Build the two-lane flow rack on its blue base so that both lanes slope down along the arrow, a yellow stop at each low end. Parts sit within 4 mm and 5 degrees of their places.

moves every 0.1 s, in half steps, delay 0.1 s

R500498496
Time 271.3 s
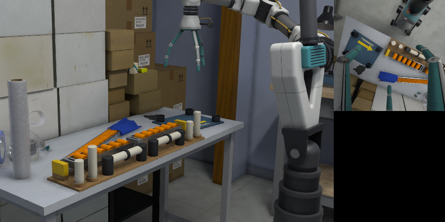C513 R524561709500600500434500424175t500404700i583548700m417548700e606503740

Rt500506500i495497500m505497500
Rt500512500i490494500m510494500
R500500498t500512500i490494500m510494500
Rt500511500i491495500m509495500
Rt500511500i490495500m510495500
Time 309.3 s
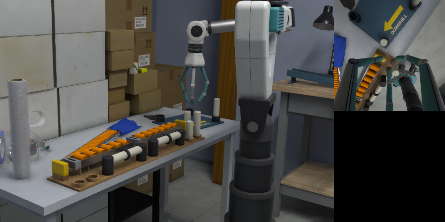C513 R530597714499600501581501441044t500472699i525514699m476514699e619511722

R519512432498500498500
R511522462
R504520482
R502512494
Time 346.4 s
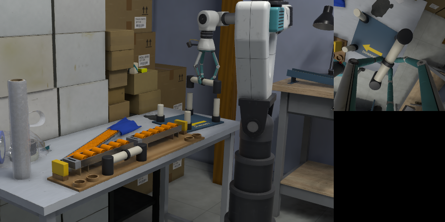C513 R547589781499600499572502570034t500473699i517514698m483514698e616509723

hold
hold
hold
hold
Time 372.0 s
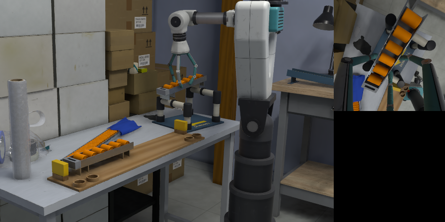C513 R520590764509599512571502429063t500455699i529520698m473520698e599512727

R504522500
R504524498
R504522500
R502514498
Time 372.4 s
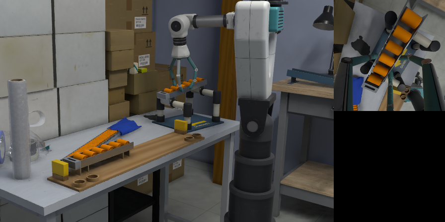C513 R520595764509599512571502429063t500455699i529520698m473520698e599512727

hold
hold
R502496496
hold
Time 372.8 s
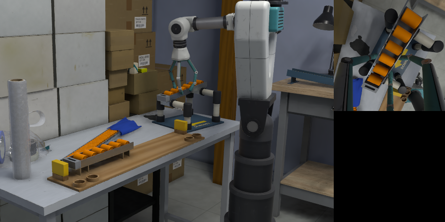C513 R520597765509599512571502429063t500455699i529520698m473520698e598513727

hold
R502498496t500512499i501495500m501494500
Rt500501500i500500501m501500500
Rt500499500i501500500m499500500
Rt500498500i502500500m498500500
Rt500498500i503500500m497500500
Rt500498500i504501500m496501500
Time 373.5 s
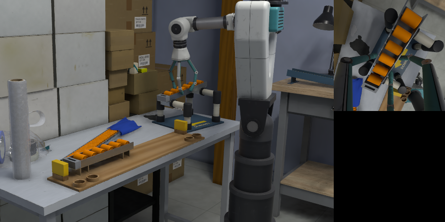C513 R521597765509599512571502429066t500452700i530521699m473521698e598513727

Rt500495500i511504501m487504501
hold
Rt500499500m491502501
Rt500502500i502500500
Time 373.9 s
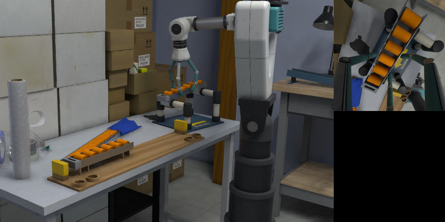C513 R521597765509599512571502429083t500448700i539524699m462524699e599513727

R500484496t500504500
R498464494m499500500
R490436484t500502500i501500500
R482410468500498500500
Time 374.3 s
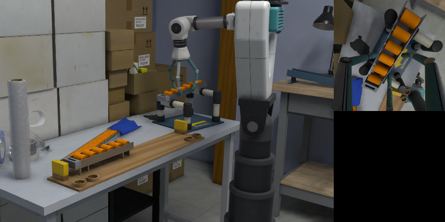C513 R521595764509599512571502429084t500451700i541524699m459524700e599513727

R469404444t500495500i506503500m494503500
R457420415498498500500t500489500i510506500m490505500
R448450395498498500500t500487500i511506500m489506500
R442482383496496500500
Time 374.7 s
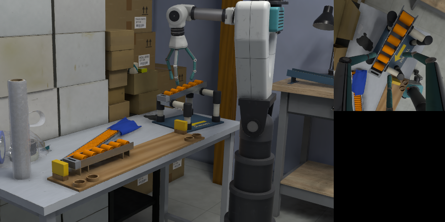C513 R516582757508599512571502430095t500446700i547527700m454527700e597511727

R440504377496496502500m496502500e460504505
R440516375e452504505
R440522375496498502500
R440524375496496502500
